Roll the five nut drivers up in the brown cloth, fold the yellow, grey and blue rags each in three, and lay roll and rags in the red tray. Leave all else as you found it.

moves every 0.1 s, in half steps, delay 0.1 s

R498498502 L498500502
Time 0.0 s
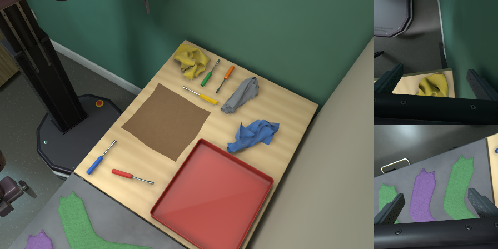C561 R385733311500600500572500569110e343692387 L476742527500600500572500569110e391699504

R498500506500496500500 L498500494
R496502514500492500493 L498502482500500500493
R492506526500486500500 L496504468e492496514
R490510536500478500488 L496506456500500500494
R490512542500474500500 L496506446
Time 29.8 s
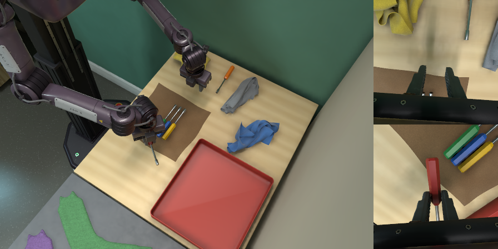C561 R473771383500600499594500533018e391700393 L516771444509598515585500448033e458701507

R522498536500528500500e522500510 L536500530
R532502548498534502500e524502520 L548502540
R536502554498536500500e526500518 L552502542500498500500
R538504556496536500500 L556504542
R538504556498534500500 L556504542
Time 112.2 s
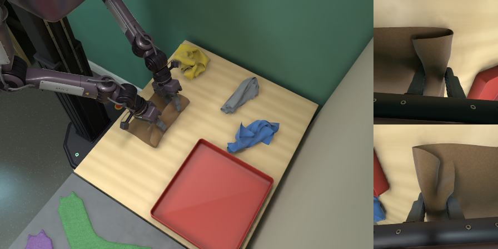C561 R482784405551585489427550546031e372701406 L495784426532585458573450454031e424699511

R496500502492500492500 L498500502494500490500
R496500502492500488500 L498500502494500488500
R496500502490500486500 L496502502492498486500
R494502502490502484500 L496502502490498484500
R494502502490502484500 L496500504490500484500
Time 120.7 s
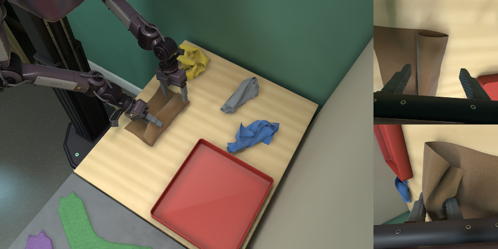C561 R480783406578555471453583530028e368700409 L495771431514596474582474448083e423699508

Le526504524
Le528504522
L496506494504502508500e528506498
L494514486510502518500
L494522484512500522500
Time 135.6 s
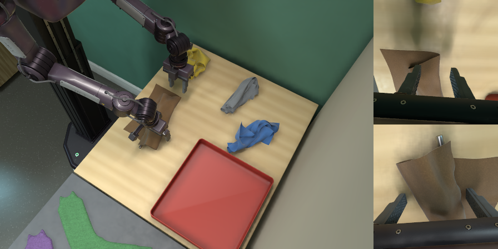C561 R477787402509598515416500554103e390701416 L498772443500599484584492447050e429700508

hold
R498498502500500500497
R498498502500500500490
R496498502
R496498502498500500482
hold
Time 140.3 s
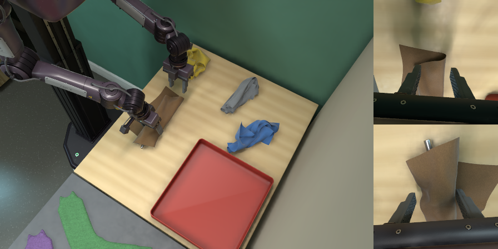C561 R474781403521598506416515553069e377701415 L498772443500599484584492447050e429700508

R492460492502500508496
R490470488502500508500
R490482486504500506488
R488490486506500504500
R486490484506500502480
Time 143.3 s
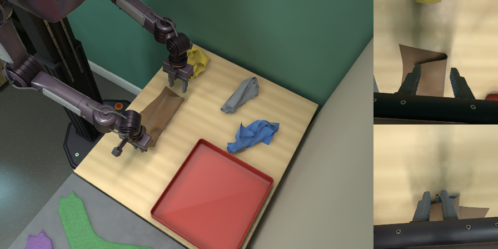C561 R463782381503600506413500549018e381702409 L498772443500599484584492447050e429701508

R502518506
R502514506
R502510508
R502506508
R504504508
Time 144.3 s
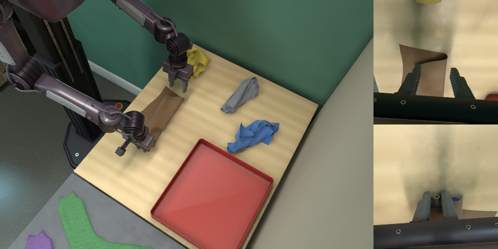C561 R464788384503600506413500549018e382702407 L498772443500599484584492447050e429701508

hold
R498498502500500500482
hold
hold
hold
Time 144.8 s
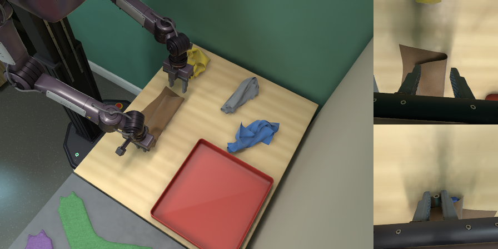C561 R464788384503600506413500549012e382702407 L498772443500599484584492447050e429701508

hold
hold
hold
hold
R498494500500500498500
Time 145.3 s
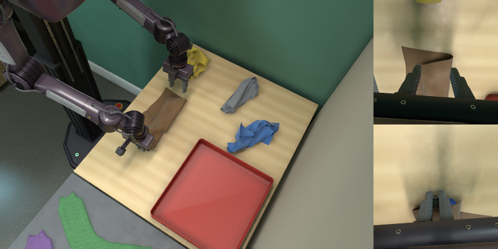C561 R464788384503600506413500549009e382702407 L498772443500599484584492447050e429701508

R498490500
R500486500502500496500
R500482500504502496500
R500480500506502496500
R502478500506500496500
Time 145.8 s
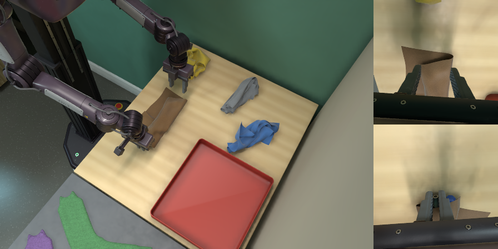C561 R464784384506600508413501549009e381702409 L498772443500599484584492447050e429701508

R504478498504500498500
R504478498504500498500
R508478496
R510480494502500498500
R512484492504500498500
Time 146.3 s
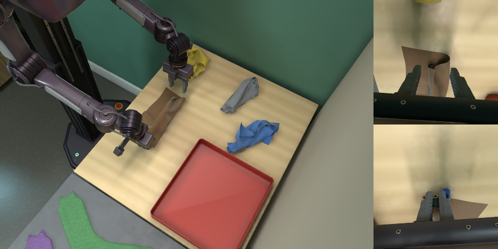C561 R466779383508599511413501549009e383702412 L498772443500599484584492447050e429701508

R512488492504500498500
R514490492
R516492490
R516494488
R516494490
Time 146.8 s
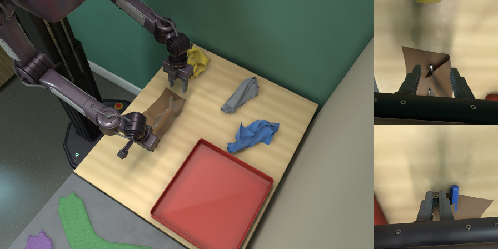C561 R470776380509599513413501549009e388702412 L498772443500599484584492447050e429701508

R518496490
R518496488
R516496488
R516498490
R516502490
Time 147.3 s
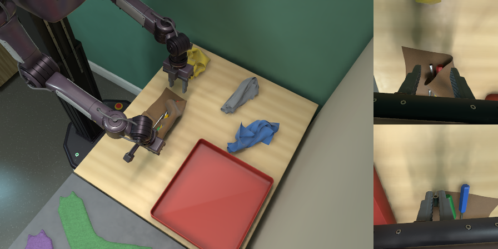C561 R475776377509599513413501549009e393702409 L498772443500599484584492447050e429701508

R514506490
R514508490500500498500
R514508490
R516508490
R514510492
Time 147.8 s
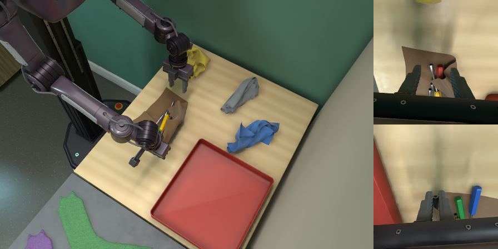C561 R480778374509599513413501550009e397701405 L498772443500599484584492447050e429701508

R514510490
R514508490
R514508490
R514508490
R514508490
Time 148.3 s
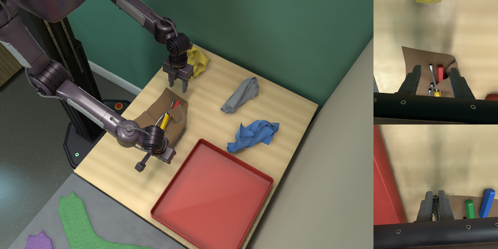C561 R485781371509599513413501550009e402699401 L498772443500599484584492447050e429700508

R514508492
R512508494
R512508492
R510506494
R506502496
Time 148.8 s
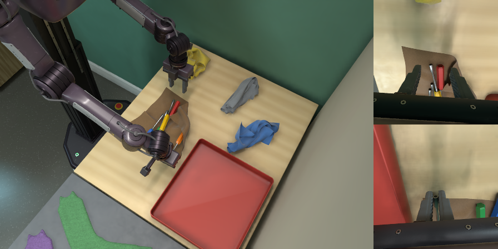C561 R489784368509599513413501550009e407697397 L498772443500599484584492447050e429700508

hold
hold
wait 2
R500498502
hold
L498500498500498500500
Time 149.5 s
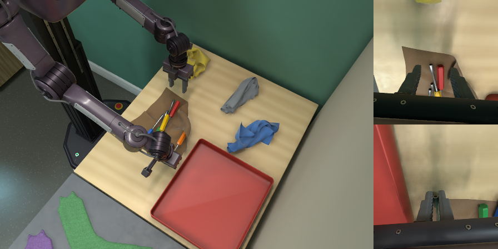C561 R489784368509599513413502550009e408697396 L498772443500599484584492447050e429700508

L500498494500492500500
L500498488502486502500
L500498482504480504497
L500498480504476504500
L500498480504474502500
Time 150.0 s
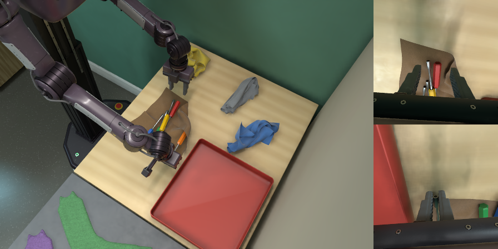C561 R489784368509599513413502550009e408697396 L498772440499599486589494456050e431701506

L502498478504472502497
L502498478504472504497
L500498478504472504500
L500498478506472504500
L500498480506472504500
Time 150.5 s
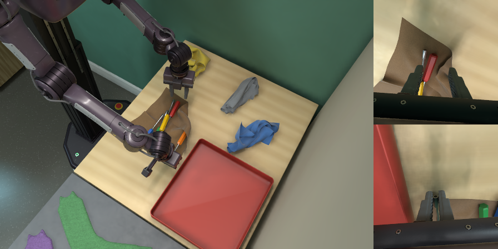C561 R489784368509599513413502550009e408697396 L499772433499600490599499483044e436702503

L500498480504472504497
L500498480504472504500
L500496480504474504500
L500498482504474502500
L500500482504472500500
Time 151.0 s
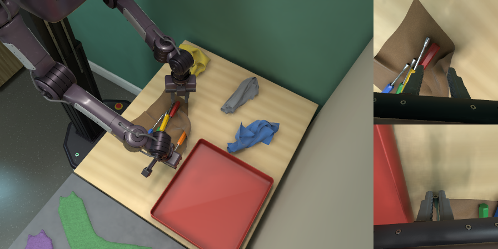C561 R489784368509599513413502550009e408697396 L499772427497600494600503509041e441702498

L500502482504472500500
L500504482504472500500
L500506482502472498500
L500508482502472498500
L500508484502472498500
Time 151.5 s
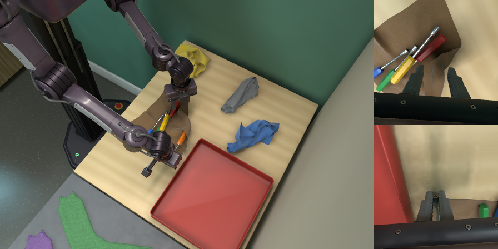C561 R489784368509599513413502550009e408697396 L500774422499600497593502536041e445701493

L502508486504474498500e508492468
L500506490502480500500e508492470
L498504490502484500500
hold
R498498502
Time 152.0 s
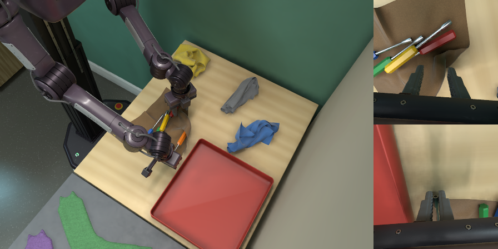C561 R489784368509599513413502550009e408697396 L500776418500600500584500554041e446700487

hold
hold
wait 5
L500502504
L498508504
L498498502
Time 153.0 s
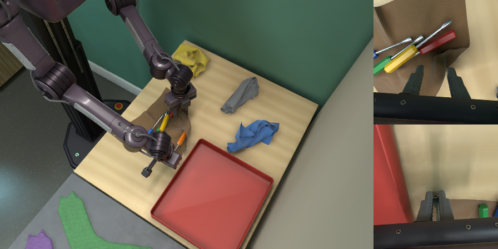C561 R489784368509599513413502550009e408697396 L500776418500600500584500553041e447700486

hold
hold
hold
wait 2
L500498502
Le510502510
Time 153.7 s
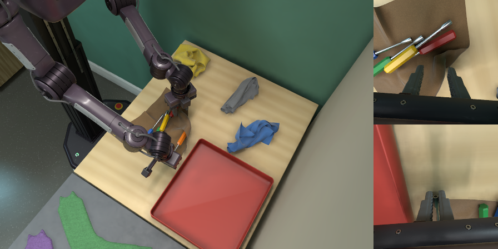C561 R489784368509599513413502550009e408697396 L500776419500600500585500553041e447700487

Le516504518
Le516502518
hold
Le514500510
L498498500
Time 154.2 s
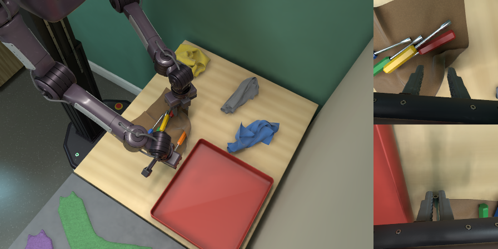C561 R489784368509599513413502550009e408697396 L500776418500600500585500553041e449700491

L500498502496502502500e506500506
L498500500490504506500e496500502
L498506504486508508500
L498510502482510510500
L496512502484508510500
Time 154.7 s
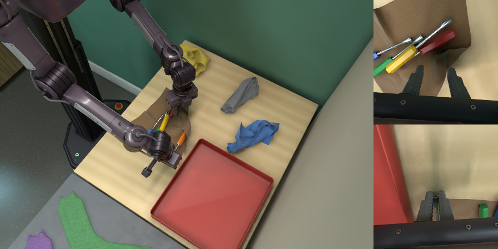C561 R489784368509599513413502550009e408697396 L500777419495600492587508549041e449701493

L496516500488506506500
L498518502
L498520502
L498522502500500500500
L498522500
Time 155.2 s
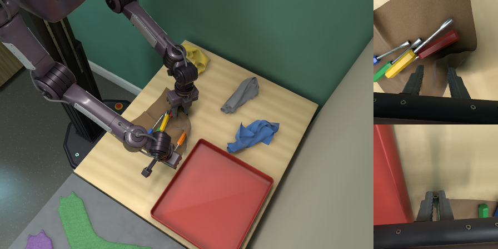C561 R489784368509599513413502550009e408697396 L500782419491599485588515545041e446701491

L498516500
L498512502
L498506502
hold
hold
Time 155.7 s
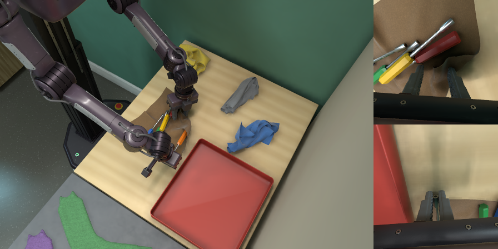C561 R489784368509599513413502550009e408697396 L500786418491599486588515545041e448700490

hold
L498498502500500500495
L498500502
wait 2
L500498500500500500490
hold
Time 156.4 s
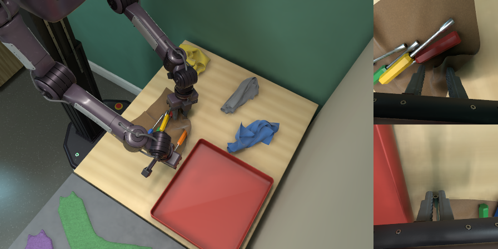C561 R489784368509599513413502550009e408697396 L500786418491599486588515545029e448700490

L498500502
L498500502500500500488
L498500502
L498500502500500500493
hold
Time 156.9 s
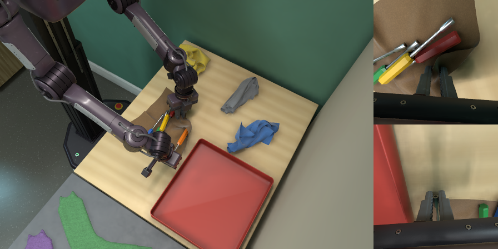C561 R489784368509599513413502550009e408697396 L500786418491599486588515545007e448700490

hold
L498500500
L498500500498500500495
hold
hold
hold
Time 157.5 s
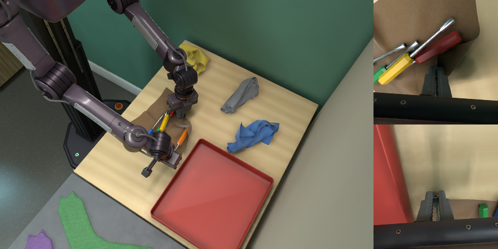C561 R489784368509599513413502550009e408697396 L499786418491598485588515545002e448700490

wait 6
L500492502
L500486502
L502478502
L504474504
L508474504502500500500
L512476504
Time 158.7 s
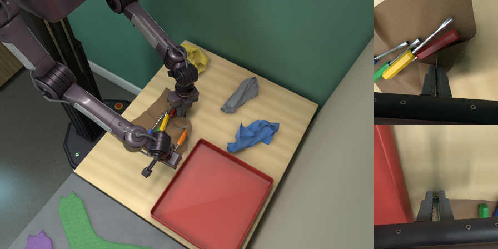C561 R489784368509599513413502550009e408697396 L500782418491598485588515545002e447700490

L518476502502498498500
L520480502502494500500
L524484504502494500500
L528484504502494500500
L530486504502494498500
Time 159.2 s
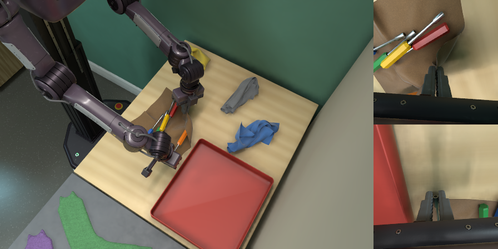C561 R489784368509599513413502550009e408697396 L505777419491599487587514548002e448700489

L530488504502494498500
L530492504502494498500
L530496502502494500500
L530500500504496498500
L528504500504496498500
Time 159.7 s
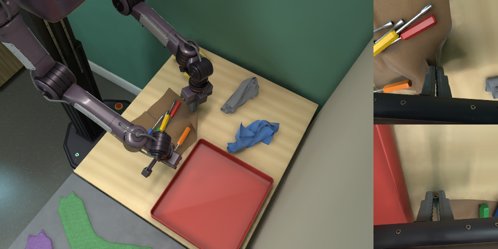C561 R489784368509599513413502550009e408697396 L514775420493599488584512553002e454699487

L528508500502496498500
L528512500502496498500
L528516498504496498500
L526518498
L522518498502498498500
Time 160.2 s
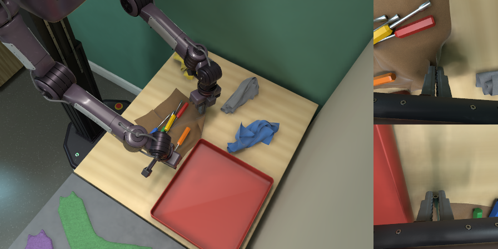C561 R489784368509599513413502550009e408697396 L522778419494599492582510556002e462697483

L518518498502496498500
L514520498
L510520498500500498500
L506516498
L504510500
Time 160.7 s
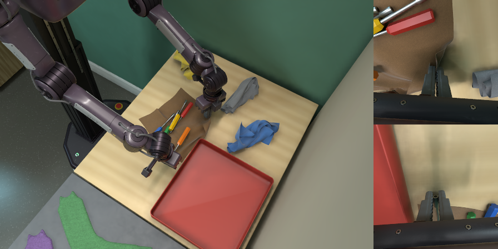C561 R489784368509599513413502550009e408697396 L527784418495600493581508558002e469693479

hold
L498500502
hold
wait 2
L498498500500500500510
L500498500500500500505
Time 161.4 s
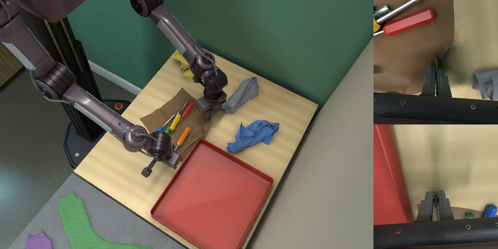C561 R489784368509599513413502550009e408697396 L528786418496600493581508558002e470692478

L500498502500500500511
L500498502
L500496502500500500519
L500494500
L500494500500500498512
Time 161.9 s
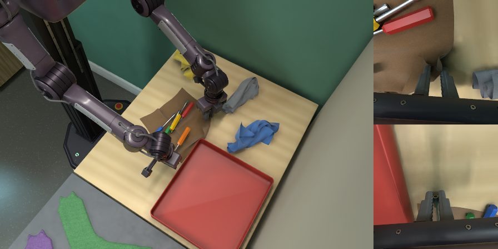C561 R489784368509599513413502550009e408697396 L528785418495600493581508558023e471692478

L500492502
L500490504498500500500
L500488504
L500484504498502502500
L498480504496504502500
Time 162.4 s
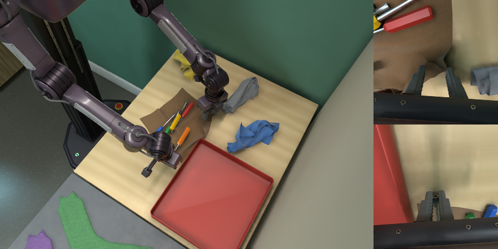C561 R489784368509599513413502550009e408697396 L529784418496600492581508558035e470693479

L498474506496504502500
L498468506496504502500
L500464506
L498466506498502502500
L498468506498502502500
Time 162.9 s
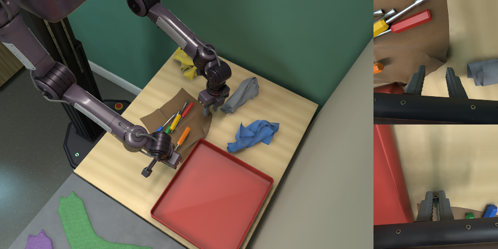C561 R489784368509599513413502550009e408697396 L529776419494599490583511555035e467695481

L498474506498502500500
L498482504498502500500
L498490502
hold
hold
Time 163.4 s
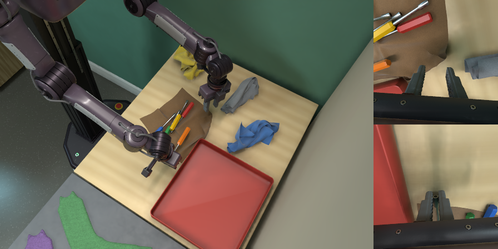C561 R489784368509599513413502550009e408697396 L529771420493599488584513553035e464696482

hold
hold
L498498500500506500500
L496498498500512498500
L494500496502518498500
L494500496502524498497
